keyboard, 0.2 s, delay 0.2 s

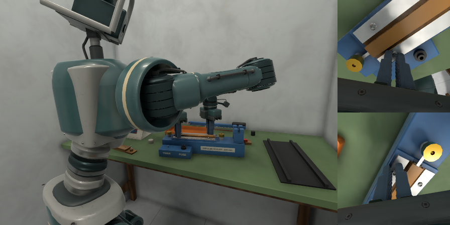R 188 300 806, 0 100 0, 42 0 -91, 8. L 28 300 790, 0 100 0, 42 0 -91, 8. Base. Camera 391, -1 23 97, 100 6 0

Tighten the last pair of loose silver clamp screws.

R> w1 q12 z15 L> d1 s1 q12 z15
